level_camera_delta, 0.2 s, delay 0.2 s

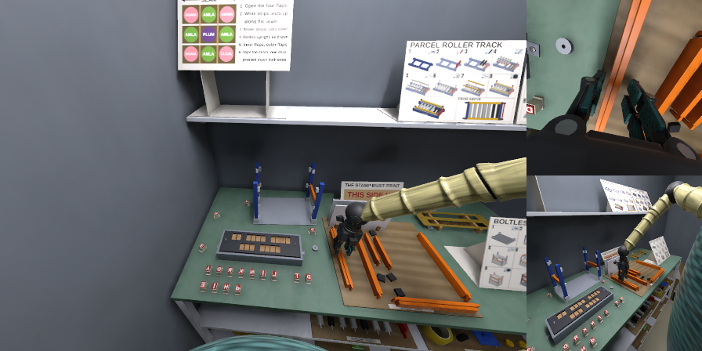R 357 732 455, 0 100 0, 100 0 -6, 39. Base. Camera 806, 0 58 81, 100 0 0

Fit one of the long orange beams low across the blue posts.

R500505501500500500500 B500500500
